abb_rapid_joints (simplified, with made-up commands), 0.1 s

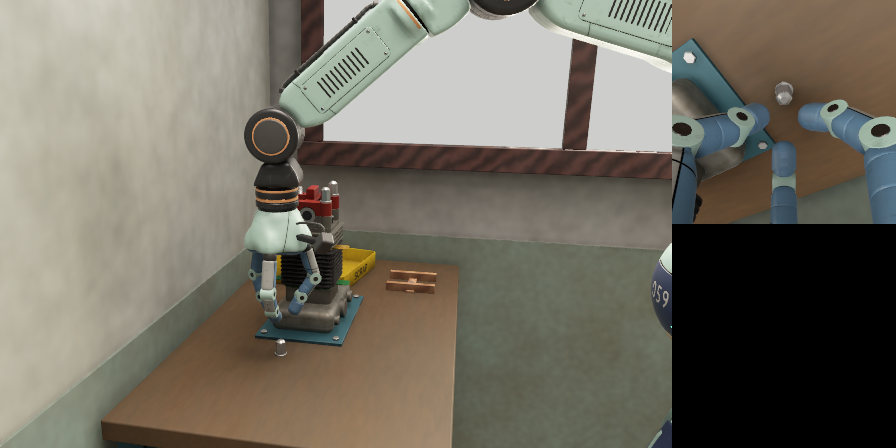R joints 3 60 65 0 49 -22, 622 -35 74, -1 -1 -100, 94 33 -1, 24, tips 0 -20 146, 17 10 146, -17 10 146. Torso joints 299. Base. Camera 520 792 411, 2 -97 -25, -100 -3 1
MoveAbsJ [3.0,59.7,65.3,-0.1,49.3,-22.0], v10, fine, tool0;
g_MoveTo 23.9;
Set_thumb [0.0,-20.1,146.1];
Set_index [17.1,10.0,146.2];
Set_middle [-17.2,10.0,146.3];
Set_torso [299.1];
Set_base [0.0,0.0,0.0];

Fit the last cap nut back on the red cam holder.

MoveAbsJ [2.9,61.6,64.6,-0.1,48.0,-22.7], v150, fine, tool0;
g_MoveTo 24.3;
Set_thumb [0.0,-20.6,146.2];
Set_index [17.8,10.8,146.3];
Set_middle [-17.6,10.4,147.0];
Set_base [0.1,0.0,0.0];
